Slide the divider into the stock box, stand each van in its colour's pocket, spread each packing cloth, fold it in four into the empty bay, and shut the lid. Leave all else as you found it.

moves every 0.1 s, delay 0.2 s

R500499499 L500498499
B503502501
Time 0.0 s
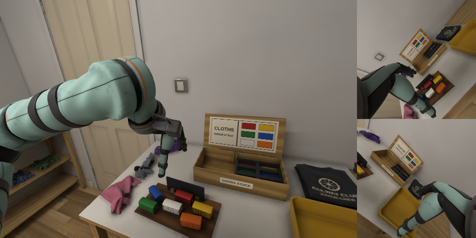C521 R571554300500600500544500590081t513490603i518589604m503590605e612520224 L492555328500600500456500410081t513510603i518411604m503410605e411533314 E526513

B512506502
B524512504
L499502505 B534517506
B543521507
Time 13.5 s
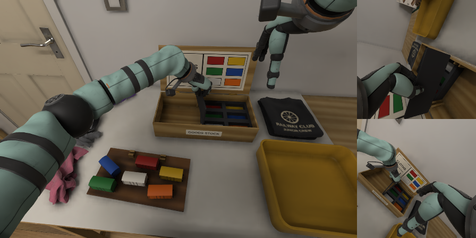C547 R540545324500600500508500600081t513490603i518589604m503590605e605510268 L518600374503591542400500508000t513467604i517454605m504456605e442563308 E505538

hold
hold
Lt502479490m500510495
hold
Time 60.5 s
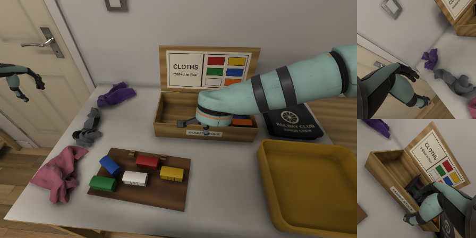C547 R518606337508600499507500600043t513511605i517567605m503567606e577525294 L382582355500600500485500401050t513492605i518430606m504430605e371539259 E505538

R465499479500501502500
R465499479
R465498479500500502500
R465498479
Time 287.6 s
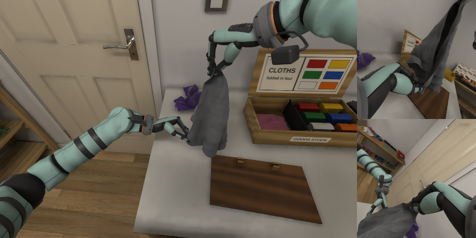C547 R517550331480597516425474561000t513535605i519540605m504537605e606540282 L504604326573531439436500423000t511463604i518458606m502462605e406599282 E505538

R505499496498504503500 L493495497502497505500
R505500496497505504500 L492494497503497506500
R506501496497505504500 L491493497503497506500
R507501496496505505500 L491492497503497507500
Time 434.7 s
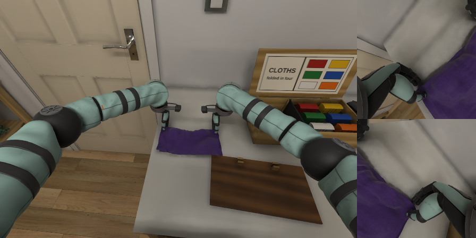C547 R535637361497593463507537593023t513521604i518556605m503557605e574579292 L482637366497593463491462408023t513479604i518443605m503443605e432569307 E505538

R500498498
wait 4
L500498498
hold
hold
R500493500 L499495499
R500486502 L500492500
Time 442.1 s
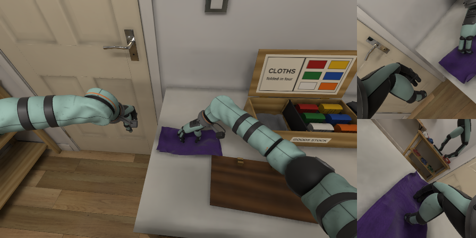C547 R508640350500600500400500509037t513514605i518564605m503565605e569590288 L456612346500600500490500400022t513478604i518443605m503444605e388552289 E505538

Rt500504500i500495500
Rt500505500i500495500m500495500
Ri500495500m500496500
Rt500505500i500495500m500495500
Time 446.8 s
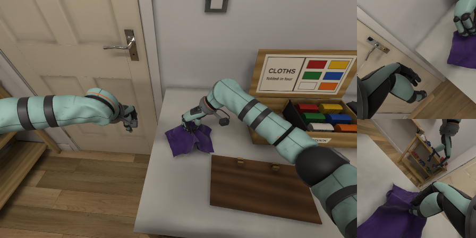C547 R508623349500600500400500509000t511530604i518540605m507543606e574584290 L456612346500600500490500400022t513478604i518443605m503444605e388552288 E505538

R501479499
R501472498
R501469498
R502469498500501500500
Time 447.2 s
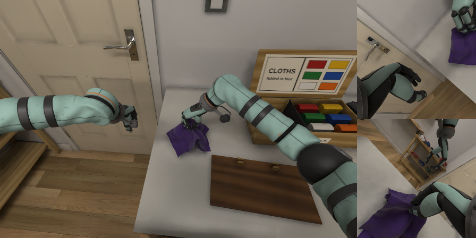C547 R508619350500600500400500509000t511530604i518540605m507543606e574582291 L456612346500600500490500400022t513478604i518443605m503444605e388552288 E505538

R503469498500503500500
R506472496500507500500
R510475495500511500500
R512481495500513501500
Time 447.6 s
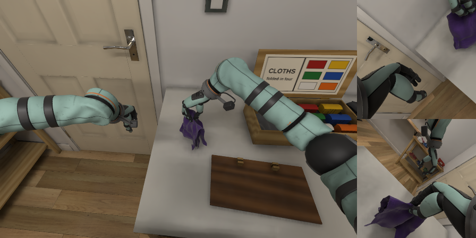C547 R509604349500600500401500512000t511530604i518540605m507543606e579574293 L456612346500600500490500400022t513478604i518443605m503444605e389552288 E505538

R512486494500514501500
R513489494500514500500
R513490495499514500500 L500498499
R513490495499514500500
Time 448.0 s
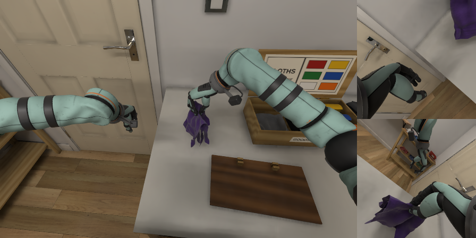C547 R513597347500600501405499530000t511530604i518540605m507543606e585572292 L456612346500600500490500400022t513478604i518443605m503444605e388552288 E505538

R514491494500514500500
R515492494500514500500
R516493495500514500500
R518494495500514499500
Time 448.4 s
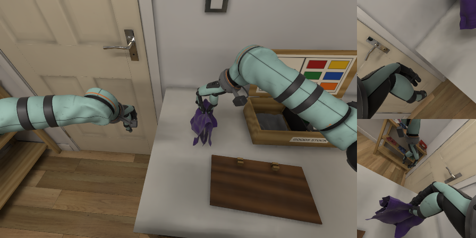C547 R519593345500600500413500550000t511530604i518540605m507543606e593570289 L456612346500600500490500400022t513478604i518443605m503444605e388552288 E505538

R519495494500514499500
R520497494500514500500
R522498494500514500500
R523498494500514499500
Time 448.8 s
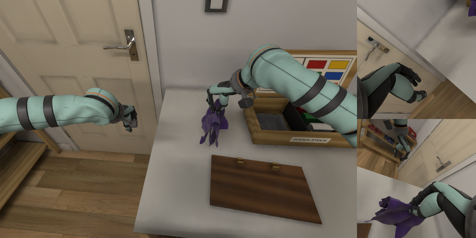C547 R527591344501600500427500568000t511530604i518540605m507543606e600567285 L456612346500600500490500400022t513478604i518443605m503444605e388552288 E505538

R523499494500514499500
R524499494500514499500
R524498494500514499500
R523498494500514499500
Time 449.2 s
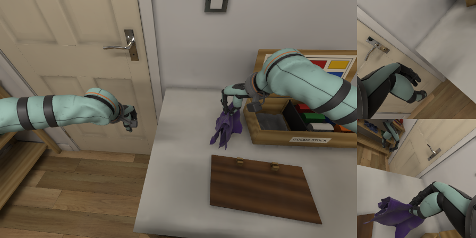C547 R537591341501600501443500582000t511530604i518540605m507543606e608565279 L456612346500600500490500400022t513478604i518443605m503444605e388552288 E505538

R523499494500514499500
R524499494500514499500
R525499495500514499500
R527500494500513499500
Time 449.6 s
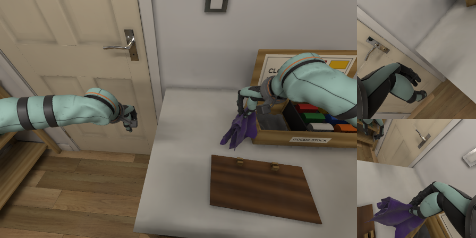C547 R548591339502600500463500593000t511530604i518540605m507543606e614562274 L456612346500600500490500400022t513478604i518443605m503444605e388552289 E505538

R528501494500513499500
R529502494501512499500
R530503495501510499500
R529504495500509498500
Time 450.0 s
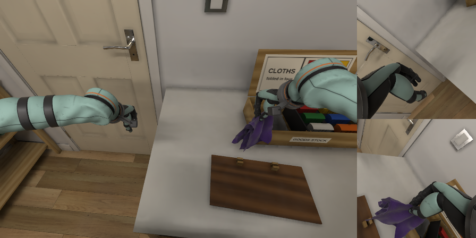C547 R560592337503600500483500599000t511530604i518540605m507543606e620559267 L456612346500600500490500400022t513478604i518443605m503444605e388552289 E505538

R529505496500507498500
R529505497500505498500
R528506497500504498500
R527507496500504499500
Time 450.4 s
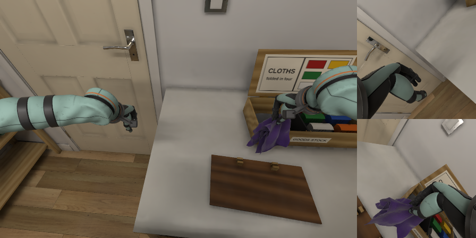C547 R575595336505600500497500600000t511530604i518540605m507543606e626557258 L456612346500600500490500400022t513478604i518443605m503444605e388552289 E505538

R525506496500503499500
R522504497500502498500
R518503498500502498500
R514503498500502499500
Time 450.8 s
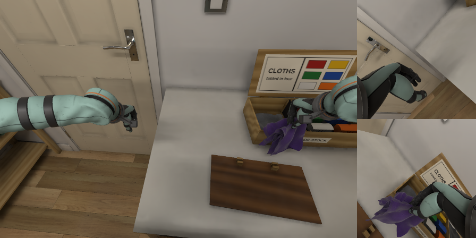C547 R585598335507600500502500600000t511530604i518540605m507543606e628556252 L456612346500600500490500400022t513478604i518443605m503444605e388552289 E505538

R511502498
R507501498
R504500499500501500500
hold
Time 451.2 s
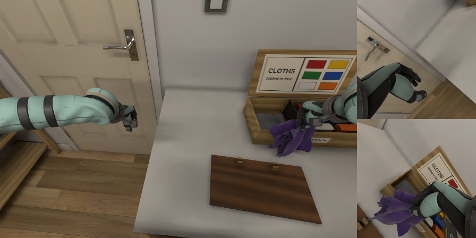C547 R592599334509600500504500600000t511530604i518540605m507543606e629555249 L456612346500600500490500400022t513478604i518443605m503444605e388552289 E505538

hold
hold
hold
hold
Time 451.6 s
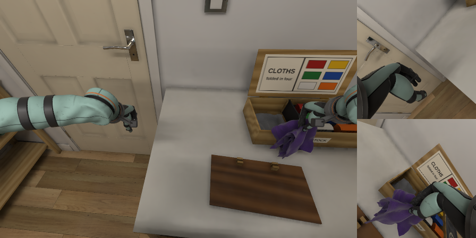C547 R594600334508600499505500600000t511530604i518540605m507543606e630554248 L456612346500600500490500400022t513478604i518443605m503444605e388552289 E505538

R499498499
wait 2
R499496498
R499493496
R499489494500500501500
R500486492500500502500
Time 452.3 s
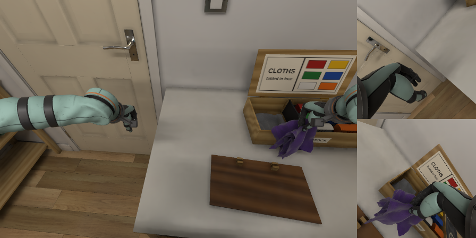C547 R593599334508600499505500600000t511530604i518540605m507543606e630554248 L456612346500600500490500400022t513478604i518443605m503444605e388552289 E505538

R501485490501501502500
R504486490501502502500
R508490490500504502500
R511495490500507503500
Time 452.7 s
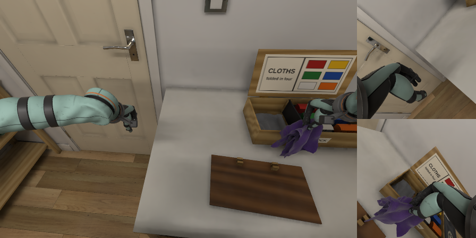C547 R594594331506600500506499600000t511530604i518540605m507543606e631549244 L456612346500600500490500400022t513478604i518443605m503444605e388552289 E505538

R513499491500508503500
R513501493500507502500
R510501494500506501500
R507501495500504501500
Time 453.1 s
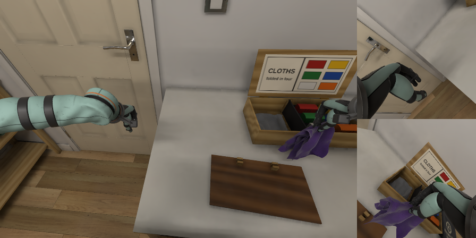C547 R599593327502600500516500599000t511530604i518540605m507543606e632545239 L456612346500600500490500400022t513478604i518443605m503444605e388552289 E505538

R505500497500503501500
R503499497
hold
R500498499
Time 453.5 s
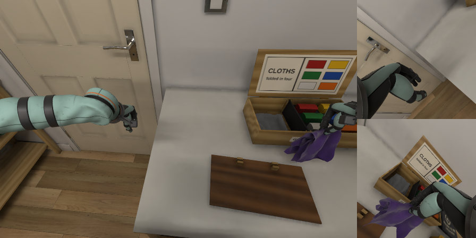C547 R602593326500600500521500598000t511530604i518540605m507543606e632544237 L456612346500600500490500400022t513478604i518443605m503444605e388552289 E505538

hold
hold
hold
hold
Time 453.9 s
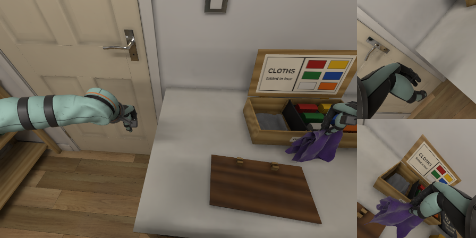C547 R602593326500600500522500598000t511530604i518540605m507543606e632543237 L456612346500600500490500400022t513478604i518443605m503444605e388552289 E505538

hold
hold
hold
hold
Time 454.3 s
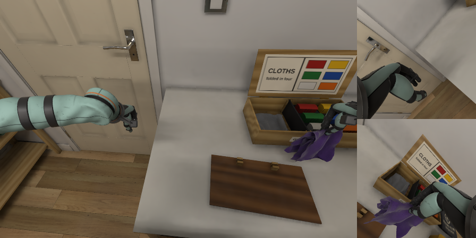C547 R602593326500600500522500598000t511530604i518540605m507543606e632543237 L456612346500600500490500400022t513478604i518443605m503444605e388552289 E505538

R499501499
R499505500
R498509502500501498500
R498512503
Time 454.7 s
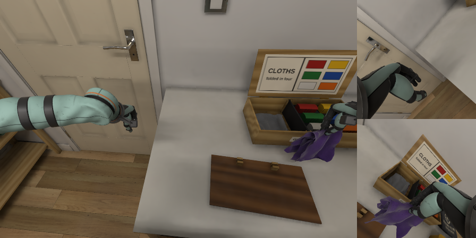C547 R602594326500600500522500598000t511530604i518540605m507543606e632544237 L456612346500600500490500400022t513478604i518443605m503444605e388552289 E505538

R498514504500500498500
R497514505500500497500
R496512507
R495510510500499498500
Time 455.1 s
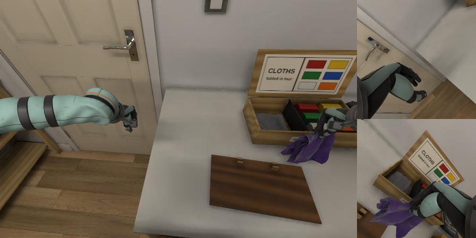C547 R601600327503600499522500597000t511530604i518540605m507543606e632548239 L456612346500600500490500400022t513478604i518443605m503444605e388552289 E505538

R495507512500498498500
R494505513499498498500
R494503515500499498500
R495503515500499498500
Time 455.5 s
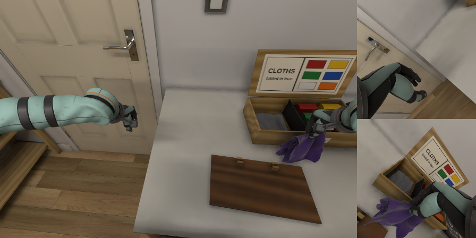C547 R600605332506600499521500598000t511530604i518540605m507543606e631555245 L456612346500600500490500400022t513478604i518443605m503444605e388552289 E505538

R495503515500498498500
R495503515
R495503515500498499500
R496503515499498499500
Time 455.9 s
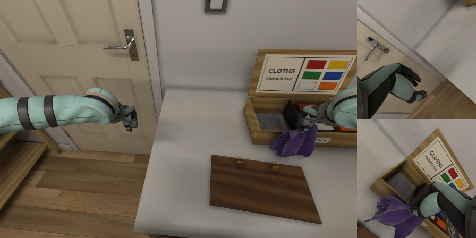C547 R598608339509600498519500598000t511530604i518540605m507543606e628560252 L456612346500600500490500400022t513478604i518443605m503444605e388552289 E505538

R497503515
R497504515499498500500
R498504515499498500500
R499503515499498500500
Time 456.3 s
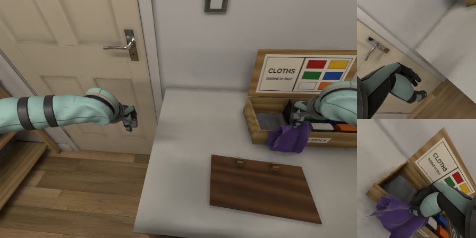C547 R596610347510599497516502599000t511530604i518540605m507543606e623565260 L456612346500600500490500400022t513478604i518443605m503444605e388552289 E505538

R499503514499498500500
R499502511499499500500
R499501507499499500500
R499500504
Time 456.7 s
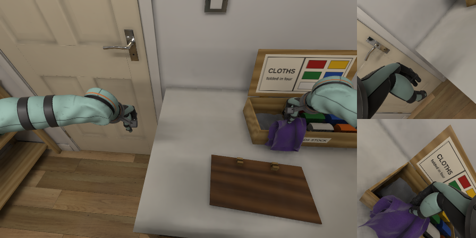C547 R595612354510599494513504599000t511530604i518540605m507543606e619567266 L456612346500600500490500400022t513478604i518443605m503444605e388552289 E505538

hold
hold
R500498499
hold
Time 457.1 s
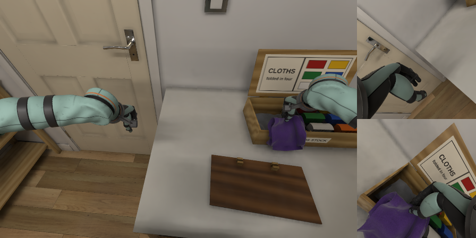C547 R595613356510599494512505599000t511530604i518540605m507543606e618567267 L456612346500600500490500400022t513478604i518443605m503444605e388552289 E505538

hold
R500502504500499500500
R500505510499499501500
R501506513498499501500
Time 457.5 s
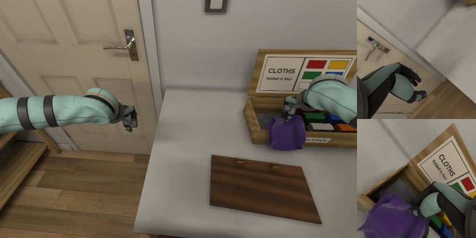C547 R595614357510599494512505599000t511530604i518540605m507543606e618568267 L456612346500600500490500400022t513478604i518443605m503444605e388552289 E505538

R501506514499498501500
R500506514499498501500
R500507513499499501500
R501507513499499501500
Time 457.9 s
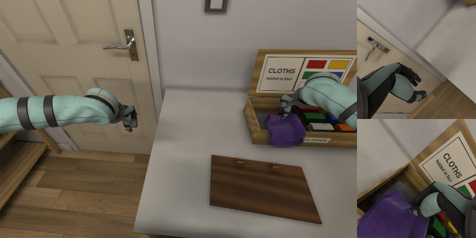C547 R596617362508599491509508599000t511530604i518540605m507543606e614569271 L456612346500600500490500400022t513478604i518443605m503444605e388552288 E505538

R501507514499498501500
R500508514499498501500
R500508513499499501500
R501509512498500501500
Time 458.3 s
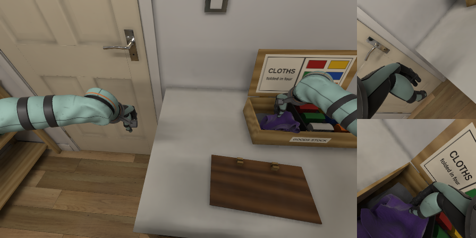C547 R596621370506599489506511599000t511530604i518540605m507543606e606572279 L456612346500600500490500400022t513478604i518443605m503444605e388552288 E505538

R501508512
R500508511499499500500
R500507510499499500500
R500506508499500500500
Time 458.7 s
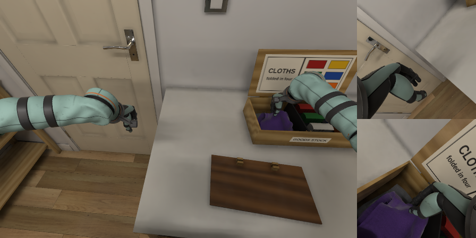C547 R597626376505599486506514599000t511530604i518540605m507543606e597572285 L456612346500600500490500400022t513478604i518443605m503444605e388552288 E505538

R500504506
R499502503500500500500
R499500500
hold
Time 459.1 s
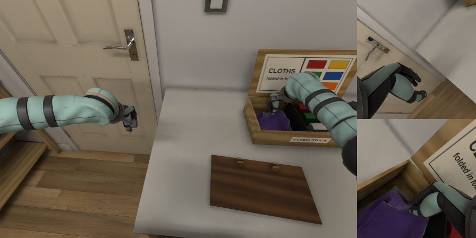C547 R597629379504599484505515599000t511530604i518540605m507543606e590571289 L456612346500600500490500400022t513478604i518443605m503444605e388552288 E505538

R500498497500500500500
hold
hold
hold
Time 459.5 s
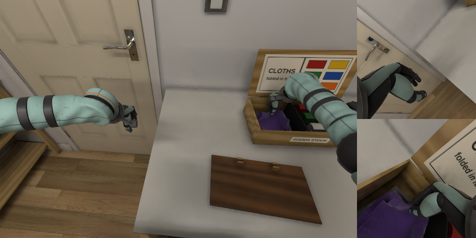C547 R597629379504599484505516599000t511530604i518540605m507543606e588571291 L456612346500600500490500400022t513478604i518443605m503444605e388552288 E505538

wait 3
R500498496
hold
hold
R499497498
hold
